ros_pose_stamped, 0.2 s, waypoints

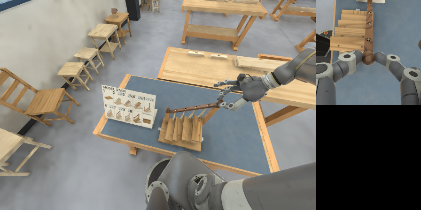R 445 139 411, -21 46 -86, 91 42 0, 18, tips 0 -22 175, 30 94 176, 0 20 178, -30 94 176. Base. Camera -6 200 867, 42 33 -84, 62 -78 0
pose: {position: {x: 0.4452, y: 0.1385, z: 0.4109}, orientation: {x: -0.518, y: -0.815, z: -0.141, w: 0.220}}
gripper: {position: 0.0181}
thumb: {thumb_x: 0.0000, thumb_y: -0.0217, thumb_z: 0.1752}
index: {index_x: 0.0303, index_y: 0.0942, index_z: 0.1759}
middle: {middle_x: 0.0000, middle_y: 0.0197, middle_z: 0.1775}
ring: {ring_x: -0.0303, ring_y: 0.0940, ring_z: 0.1760}
base: {forward: 0.0000, left: 0.0000, turn_left: 0.000}

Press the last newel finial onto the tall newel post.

pose: {position: {x: 0.4453, y: 0.1385, z: 0.4106}, orientation: {x: -0.518, y: -0.815, z: -0.142, w: 0.219}}
gripper: {position: 0.0059}
thumb: {thumb_x: 0.0000, thumb_y: -0.0227, thumb_z: 0.1752}
middle: {middle_x: 0.0000, middle_y: 0.0207, middle_z: 0.1775}
ring: {ring_x: -0.0303, ring_y: 0.0949, ring_z: 0.1756}
base: {forward: -0.0003, left: 0.0000, turn_left: 0.000}
